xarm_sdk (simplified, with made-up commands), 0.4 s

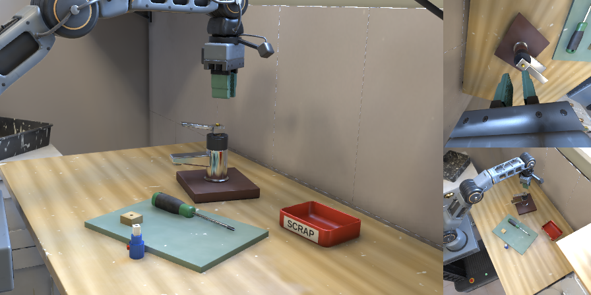R 633 95 1067, 0 -1 -100, -74 -67 1, 20. Camera 154 -977 1244, 39 89 -25, 92 -40 2
arm.set_servo_cartesian([632.5, 95.2, 1066.9, 179.6, -0.4, -47.8])
arm.set_gripper_position(183)

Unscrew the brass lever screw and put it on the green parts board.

arm.set_servo_cartesian([635.5, 97.3, 1063.8, 179.9, 0.0, -49.2])
